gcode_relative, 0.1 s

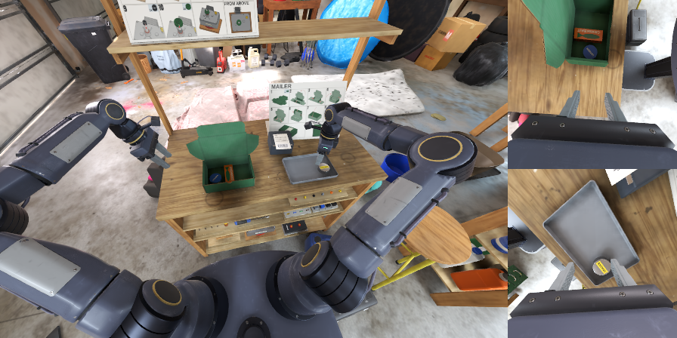R 501 -410 990, 0 0 -100, 85 -52 0, 68. L 527 222 1081, 0 -34 -94, -100 1 0, 46. Base. Head -12 52. Camera 47 -15 1561, 61 -12 -79, -20 -98 0

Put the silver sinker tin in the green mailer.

T1 G91 G1 X-1.1 Y-14.1 Z-10.2 A0.0 B-0.3 C-1.1 S68.4
